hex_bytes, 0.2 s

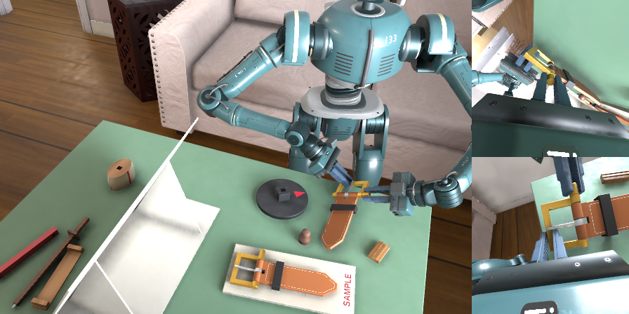R 337 950 931, 73 56 -39, -47 0 -88, 12. L 375 917 845, -77 48 42, -22 41 -88, 15. Base. Camera 979, 0 67 74, 100 0 0

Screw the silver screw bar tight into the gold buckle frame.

800800800800800800FFE8017FF8007EA7F2D2BFFF800800800
